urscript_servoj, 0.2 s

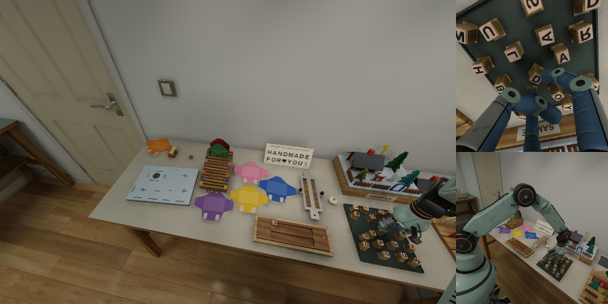R joints 36 43 90 7 41 -80, 433 -333 58, 1 0 -100, 78 62 0, 33, tips 0 29 103, 19 11 147, -20 12 147. Torso joints 283. Base. Head 11 44. Camera 52 226 737, 70 14 -70, 19 -98 0
servoj([0.6323, 0.7497, 1.5735, 0.1215, 0.7073, -1.3891])
rq_move(195)
set_thumb([0.000, 0.029, 0.103])
set_index([0.019, 0.011, 0.147])
set_middle([-0.020, 0.012, 0.147])
set_torso([0.283])
set_base([0.000, 0.000, 0.0000])
set_head([0.1909, 0.7764])

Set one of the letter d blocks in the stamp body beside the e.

servoj([0.6283, 0.7692, 1.5725, 0.1129, 0.6936, -1.3713])
set_thumb([0.000, 0.028, 0.102])
set_index([0.020, 0.011, 0.147])
set_base([0.000, 0.000, -0.0001])
